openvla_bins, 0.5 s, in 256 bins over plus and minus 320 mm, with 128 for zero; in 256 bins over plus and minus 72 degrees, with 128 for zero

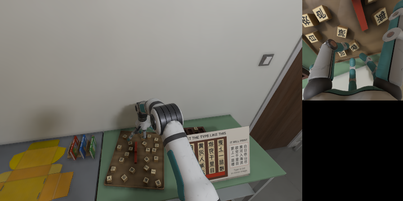R -58 246 1042, 0 81 59, -25 -57 78, 40, tips 0 -28 147, 112 -37 130, 16 23 147, -16 22 147, -112 -37 130. Base. Camera 876, 0 -81 -58

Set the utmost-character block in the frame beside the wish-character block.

127 130 129 128 127 128 63 128 128 128 128 128 128 128 128 128 128 128 128 128 128 128 128 128 128
